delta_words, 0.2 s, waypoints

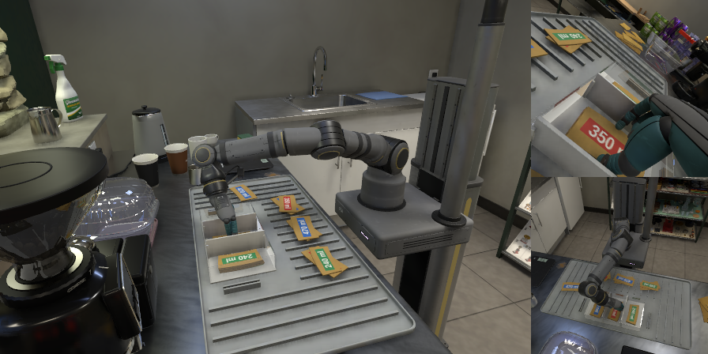R -97 480 720, 15 99 4, 24 0 -97, 25, tips 13 13 104, 13 65 105, 5 37 59. Base. Camera 509, -1 40 92, 100 3 0

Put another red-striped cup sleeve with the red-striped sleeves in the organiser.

R right 1 up 1 tipaway 0 open 2t500498500i500502500m500500502 B500500500
